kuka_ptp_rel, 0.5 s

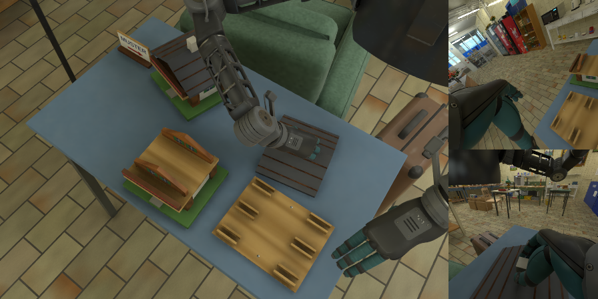R joints 72 53 -91 112 123 -71 -41, 311 -123 74, -54 -8 -84, -16 99 0, 27, tips 15 25 125, 21 67 126, 4 67 126, -13 69 122. L joints 68 33 -43 104 59 -90 28, 577 103 307, 3 -8 -100, -90 44 -6, 96, tips 15 12 123, 21 -106 124, 4 -106 125, -13 -107 122. Torso joints 327. Base. Camera 878 11 960, -41 -28 -87, -58 82 1

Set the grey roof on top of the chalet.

R: PTP_REL {A1 -0.15, A2 -0.11, A3 0.00, A4 -0.17, A5 -0.10, A6 0.04, A7 -0.10}
R: GRIP(5.6)
R: SET_thumb({thumb_x 0.2, thumb_y 12.1, thumb_z -3.7})
R: SET_index({index_x -0.9, index_y -7.4, index_z -2.7})
R: SET_middle({middle_x -0.1, middle_y -2.9, middle_z -1.5})
R: SET_ring({ring_x 0.0, ring_y -9.0, ring_z 0.0})
